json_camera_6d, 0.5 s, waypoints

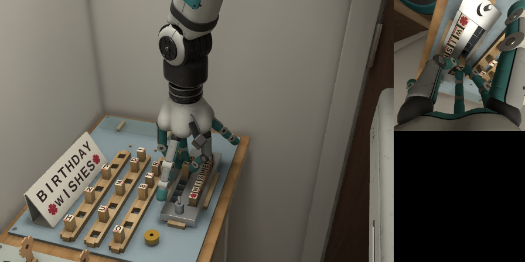R -19 62 873, 0 83 56, -77 -36 53, 12, tips 0 -14 146, 107 -35 134, 8 12 146, -8 11 145, -108 -35 134. Base. Camera 597, 0 -82 -57
{"arm": {"position": [-0.019, 0.062, 0.873], "rotation": [-0.644, 0.431, -0.632, -0.765, -0.363, 0.532], "gripper": 0.012, "thumb": [0.000, -0.014, 0.146], "index": [0.107, -0.035, 0.134], "middle": [0.008, 0.012, 0.146], "ring": [-0.008, 0.011, 0.145], "little": [-0.108, -0.035, 0.134]}, "base": [0.000, 0.000, 0.000]}

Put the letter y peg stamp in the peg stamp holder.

{"arm": {"position": [-0.013, 0.020, 0.867], "rotation": [-0.640, 0.433, -0.634, -0.768, -0.361, 0.529], "gripper": 0.008, "thumb": [0.000, -0.012, 0.144], "index": [0.102, -0.033, 0.138], "middle": [0.007, 0.009, 0.145], "ring": [-0.007, 0.011, 0.145], "little": [-0.102, -0.033, 0.138]}, "base": [0.000, 0.000, 0.001]}
